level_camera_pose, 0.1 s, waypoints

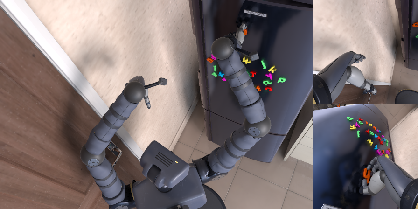R 171 855 755, 49 1 87, -7 100 3, 20, tips 16 22 106, 17 72 107, 6 43 69, -9 40 62, -21 40 56. L -246 958 574, 0 100 0, 28 0 -96, 96, tips 15 12 123, 21 -106 124, 4 -106 125, -13 -107 122, -28 -104 102. Camera 2397, -18 87 47, 98 20 0
R543714439549501587493600503020t500500500i500500500m500500500r500500500l500500500 L438740393500600500528500404096t500500500i500500500m500500500r500500500l500500500

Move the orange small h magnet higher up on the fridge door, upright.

R543714439549501587493600502018t501502500m500500501 L439740394500600500528500404096
